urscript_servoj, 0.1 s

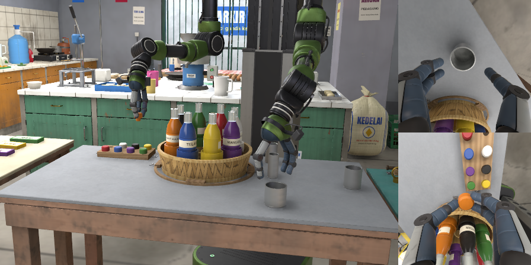R joints 14 -8 101 24 -60 141, 470 -280 936, 0 -1 -100, -95 -33 0, 19, tips 0 -18 144, 12 19 146, -12 18 146. L joints 13 17 58 34 -47 123, 597 291 858, 0 0 -100, 89 -45 0, 76, tips 0 47 146, 12 -46 147, -12 -46 147. Torso joints 816. Base. Camera 1627 663 1210, -84 -50 -23, -51 86 1
servoj([0.2467, -0.1351, 1.7541, 0.4123, -1.0425, 2.4561]) # right
rq_move(216) # right
set_thumb([0.000, -0.018, 0.144]) # right
set_index([0.012, 0.019, 0.146]) # right
set_middle([-0.012, 0.018, 0.146]) # right
servoj([0.2214, 0.2919, 1.0090, 0.5919, -0.8176, 2.1500]) # left
rq_move(102) # left
set_thumb([0.000, 0.047, 0.146]) # left
set_index([0.012, -0.046, 0.147]) # left
set_middle([-0.012, -0.046, 0.147]) # left
set_torso([0.816])
set_base([0.000, 0.000, 0.0000])

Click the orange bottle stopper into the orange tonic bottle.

servoj([0.0974, -0.1198, 1.8448, 0.4070, -1.1499, 2.4878]) # right
rq_move(246) # right
set_thumb([0.000, 0.010, 0.130]) # right
set_index([0.012, -0.006, 0.135]) # right
set_middle([-0.012, -0.006, 0.135]) # right
servoj([0.2216, 0.2920, 1.0088, 0.5927, -0.8176, 2.1493]) # left
set_index([0.012, -0.046, 0.146]) # left
set_middle([-0.012, -0.047, 0.147]) # left
set_base([0.000, 0.000, -0.0004])
